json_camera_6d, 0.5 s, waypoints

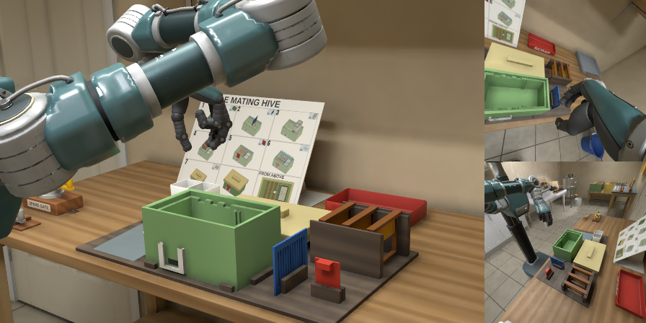R -74 -34 1149, 3 97 25, 93 -12 34, 30, tips 15 23 124, 24 67 125, 6 68 126, -10 40 66, -21 39 60. Base. Camera 553, -4 -97 -25
{"arm": {"position": [-0.074, -0.034, 1.149], "rotation": [-0.363, -0.224, 0.904, 0.931, -0.122, 0.344], "gripper": 0.030, "thumb": [0.015, 0.023, 0.124], "index": [0.024, 0.067, 0.125], "middle": [0.006, 0.068, 0.126], "ring": [-0.010, 0.040, 0.066], "little": [-0.021, 0.039, 0.060]}, "base": [0.000, 0.000, 0.000]}

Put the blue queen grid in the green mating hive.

{"arm": {"position": [-0.024, 0.001, 1.164], "rotation": [-0.009, -0.254, 0.967, 0.999, -0.039, -0.001], "gripper": 0.014, "thumb": [0.016, 0.032, 0.123], "index": [0.024, 0.062, 0.125], "middle": [0.006, 0.063, 0.125], "ring": [-0.010, 0.040, 0.066], "little": [-0.021, 0.039, 0.059]}, "base": [0.000, 0.000, 0.000]}
